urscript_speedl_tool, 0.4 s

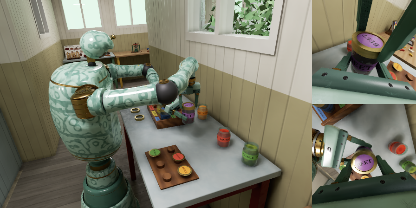R 146 432 963, 0 100 0, 100 0 -1, 70. L 144 492 964, 76 34 -55, -58 0 -81, 66. Base. Camera 662, -2 40 92, 100 6 0

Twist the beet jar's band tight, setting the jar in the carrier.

speedl(in_tool([-0.001, 0.000, 0.000, 0.00, 0.00, 0.00]), a=5) # right
rq_move(111) # right
speedl(in_tool([0.000, 0.001, 0.001, 0.00, 0.00, 0.00]), a=5) # left
rq_move(126) # left
set_base([0.008, 0.068, 0.200])
